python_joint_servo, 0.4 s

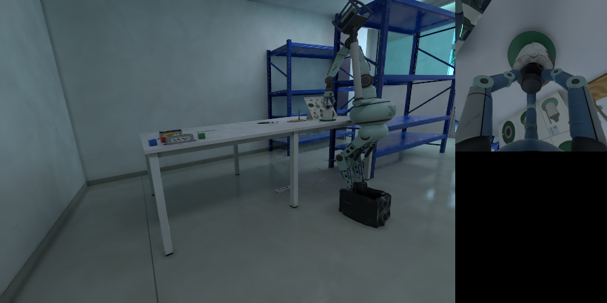R joints -25 6 143 -9 24 15, 239 123 901, -1 0 -100, 95 31 -1, 42, tips 0 -29 146, 25 14 147, -25 15 146. Torso joints 257. Base. Camera -1088 1964 947, 88 -43 -22, -45 -89 -7
arm.servo_j([-0.445, 0.105, 2.490, -0.161, 0.423, 0.268])
arm.gripper.move(0.042)
arm.move_thumb(0.000, -0.029, 0.146)
arm.move_index(0.025, 0.014, 0.147)
arm.move_middle(-0.025, 0.015, 0.146)
torso.move(0.257)
base.move(0.000, 0.000, 0.000)

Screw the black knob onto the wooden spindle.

arm.servo_j([-0.444, 0.105, 2.491, -0.159, 0.418, -0.639])
arm.move_index(0.025, 0.015, 0.147)
